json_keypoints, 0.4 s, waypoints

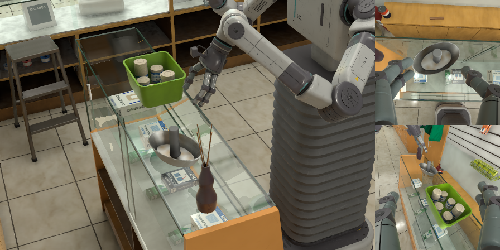R 461 -229 303, 53 78 -34, 85 -45 28, 126, tips 0 -75 146, 12 74 147, -12 74 147. L 633 250 211, 57 -1 -82, -1 -100 0, 79, tips 0 49 145, 12 -48 147, -12 -48 147. Camera 1164 1638 1109, -28 -78 -56, -93 37 -4
{"right": {"points": [397.6, -322.6, 343.7, 398.7, -196.0, 282.9, 522.7, -261.9, 323.5], "thumb": [0.0, -74.9, 145.6], "index": [11.5, 73.6, 146.7], "middle": [-11.5, 73.6, 146.7]}, "left": {"points": [565.4, 251.1, 309.6, 632.5, 200.3, 210.7, 634.0, 299.8, 210.7], "thumb": [0.0, 48.9, 145.5], "index": [11.5, -47.7, 147.0], "middle": [-11.5, -47.6, 146.7]}}

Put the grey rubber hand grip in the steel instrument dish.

{"done": true}
